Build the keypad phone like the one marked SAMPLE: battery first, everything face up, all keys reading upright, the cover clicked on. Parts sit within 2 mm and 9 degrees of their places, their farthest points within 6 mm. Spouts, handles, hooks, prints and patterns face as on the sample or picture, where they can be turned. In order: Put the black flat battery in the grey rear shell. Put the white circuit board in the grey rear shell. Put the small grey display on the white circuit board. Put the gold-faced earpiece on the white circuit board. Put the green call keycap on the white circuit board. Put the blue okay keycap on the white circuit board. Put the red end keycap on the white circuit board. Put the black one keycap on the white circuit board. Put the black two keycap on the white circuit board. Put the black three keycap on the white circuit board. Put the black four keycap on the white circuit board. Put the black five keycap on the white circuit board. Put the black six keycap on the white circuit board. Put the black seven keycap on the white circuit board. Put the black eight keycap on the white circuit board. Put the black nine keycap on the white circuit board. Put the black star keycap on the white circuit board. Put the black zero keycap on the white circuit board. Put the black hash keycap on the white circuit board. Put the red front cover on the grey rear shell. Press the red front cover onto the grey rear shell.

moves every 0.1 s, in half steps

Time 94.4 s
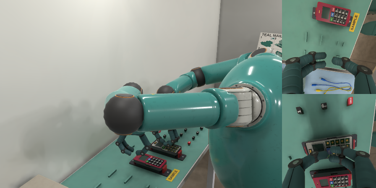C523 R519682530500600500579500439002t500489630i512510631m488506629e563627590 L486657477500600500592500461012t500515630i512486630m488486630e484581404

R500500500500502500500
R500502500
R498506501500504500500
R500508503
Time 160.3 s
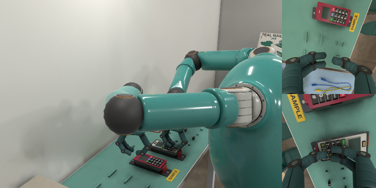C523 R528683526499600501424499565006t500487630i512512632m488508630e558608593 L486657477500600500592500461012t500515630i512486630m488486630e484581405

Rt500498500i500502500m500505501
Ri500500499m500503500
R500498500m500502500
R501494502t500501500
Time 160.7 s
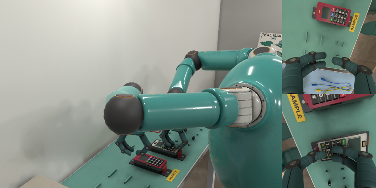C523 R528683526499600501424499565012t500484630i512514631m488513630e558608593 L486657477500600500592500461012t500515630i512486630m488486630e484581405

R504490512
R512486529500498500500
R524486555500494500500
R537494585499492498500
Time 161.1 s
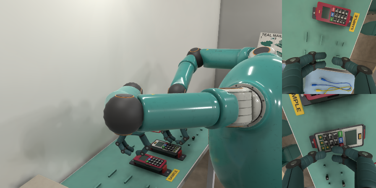C523 R529681531499600501423498564012t500485630i512514631m488513630e563605598 L486657477500600500592500461012t500515630i512486630m488486630e484581404

R547500608499490498500
R552500621500490500500
R552504621500490500500
R550512615500490497500e609470548
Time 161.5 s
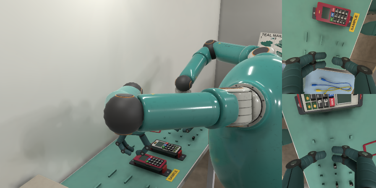C523 R540681555499600500419499558012t500485630i512514631m488514630e586600614 L486657477500600500592500461012t500515630i512486630m488486630e484581404

R542522598500492497500e589478531
R529534571500494500500
R517540542
R507530520
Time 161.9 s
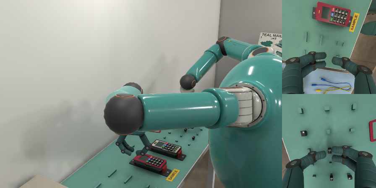C523 R549688574500600499415500553012t500485630i512514631m488514630e601598619 L486657477500600500592500461012t500515630i512486630m488486630e484581404

R500516507
hold
R499502498
hold
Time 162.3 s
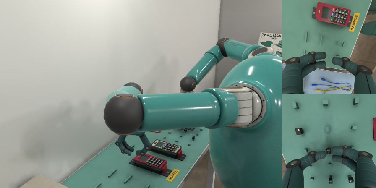C523 R549690575500600500415500553012t500485630i512514631m488514630e601599619 L486657477500600500592500461012t500515630i512486630m488486630e484581404

hold
hold
R500500500500498500500
Rt500504500i500496500m500496500
Rt500505500i500495500m500495500
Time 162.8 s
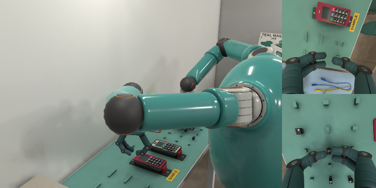C523 R549690575500600500415500553008t500487630i512512631m488512630e601599619 L486657477500600500592500461012t500515630i512486630m488486630e484581405

Rt500505500i500495500
Rt500504500i500495500m500495500
Rt500499499i500500499m500495500
Rt500500499i500498499m500501500
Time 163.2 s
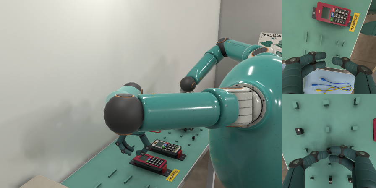C523 R549690575500600500415500553002t500489630i512510631m488506630e601599619 L486657477500600500592500461012t500515630i512486630m488486630e484581405

Rt500502498i500498498m500501499
Ri500498499
hold
R499492498
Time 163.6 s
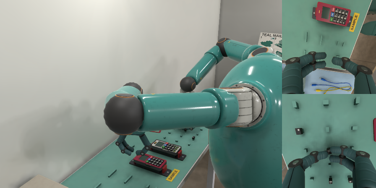C523 R549690575500600500415500553003t500489630i512510631m488508630e601599619 L486657477500600500592500461012t500515630i512486630m488486630e484581405

R499482496
R494464482
R485452464500502500500
R472458433500504500500
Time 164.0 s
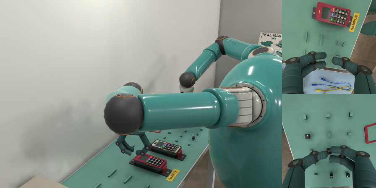C523 R546681569500600500416500554003t500489630i512510631m488508630e598597618 L486657477500600500592500461012t500515630i512486630m488486630e484581405

R460476405502506499500
R453490385502508499500e384520453
R448498379500508500500e380522438
R452502384499508498500
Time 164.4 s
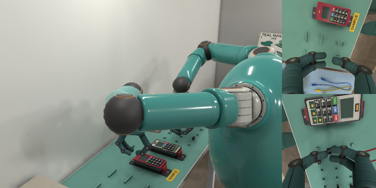C523 R536680544500600500419500558003t500489630i512510631m488508630e575600609 L486657477500600500592500461012t500515630i512486630m488486630e484581405

R458504396500508500500
R470510425
R480516455498502501500
R491514479
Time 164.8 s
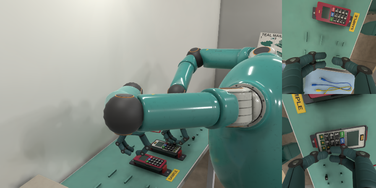C523 R530681531500600501421500561003t500489630i512510631m488508630e561605596 L486657477500600500592500461012t500515630i512486630m488486630e484581405

R498508494
hold
hold
hold
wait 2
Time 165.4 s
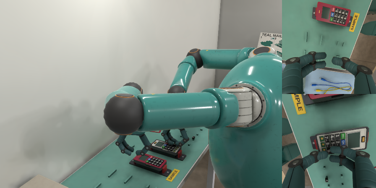C523 R530682530500600500421500561003t500489630i512510631m488508630e561606596 L486657477500600500592500461012t500515630i512486630m488486630e484581405

R500500500500504500500
R500502500500506500500
R500504500
R500506500500504500500
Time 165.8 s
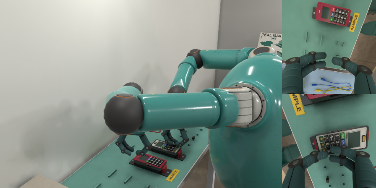C523 R530683530500600500422500563003t500489630i512510631m488508630e561607596 L486657477500600500592500461012t500515630i512486630m488486630e484581404

hold
R500502500
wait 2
Rt500501499i500499499
Rt500501500i500499500
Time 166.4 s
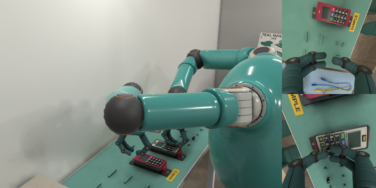C523 R530683530500600500423500564003t500489630i512510631m488508630e561607596 L486657477500600500592500461012t500515630i512486630m488486630e484581404

Rt500498500i500502500m500502500
Rt500497500i500503500m500503500
Rt500496500i500504500m500505500
Rm500504501
